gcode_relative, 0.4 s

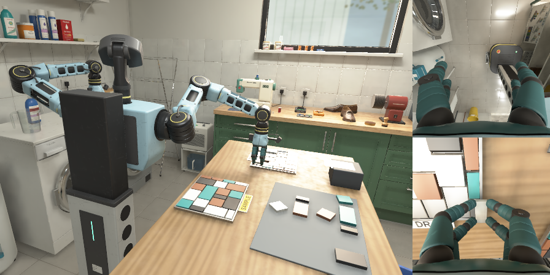R 370 -497 41, -1 0 -100, -100 0 1, 15, tips 19 -15 130, 19 16 130, -19 15 130, -19 -16 130. L 301 349 200, -1 1 -100, 0 -100 -1, 112, tips 19 66 131, 19 -66 131, -19 -66 131, -19 66 131. Base. Camera -748 -644 522, 89 32 -32, 35 -94 3

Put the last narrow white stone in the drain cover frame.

T1 G91 G1 X4.2 Y1.7 Z-3.8 A0.0 B0.0 C0.0 S0.4
